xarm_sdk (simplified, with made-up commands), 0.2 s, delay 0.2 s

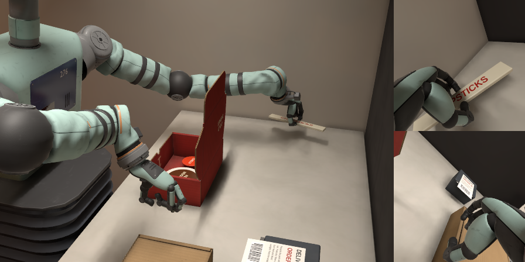R 422 -137 922, 0 0 -100, 99 -17 0, 24, tips 13 14 91, 14 64 91, 5 36 62. L 640 523 846, 25 -8 -97, -31 -95 0, 12, tips 15 -21 91, 15 -55 92, 5 -37 55. Base. Camera 703 -835 1467, -26 86 -44, 96 28 0
right.set_servo_cartesian([421.7, -136.5, 921.8, -179.7, 0.0, 80.5])
right.set_gripper_position(250)
right.move_thumb(13.3, 14.0, 90.7)
right.move_index(13.6, 64.3, 91.3)
right.move_middle(5.0, 36.5, 62.4)
left.set_servo_cartesian([640.2, 523.2, 846.5, -179.7, -15.1, -18.4])
left.set_gripper_position(132)
left.move_thumb(14.5, -21.3, 90.6)
left.move_index(14.8, -55.5, 92.2)
left.move_middle(5.0, -37.2, 55.2)
base.move(0.0, 0.0, 0.0)

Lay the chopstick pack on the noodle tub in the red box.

right.set_servo_cartesian([422.5, -137.3, 921.3, -179.6, 0.0, 80.5])
right.set_gripper_position(251)
right.move_thumb(13.6, 13.9, 90.7)
right.move_index(13.6, 64.5, 91.3)
right.move_middle(5.1, 36.5, 62.8)
left.set_servo_cartesian([641.3, 522.7, 846.5, -179.7, -14.9, -18.4])
left.set_gripper_position(96)
left.move_thumb(14.4, -22.9, 89.7)
left.move_index(15.4, -50.8, 90.4)
left.move_middle(5.1, -37.2, 54.9)
base.move(-48.3, 6.3, 0.0)
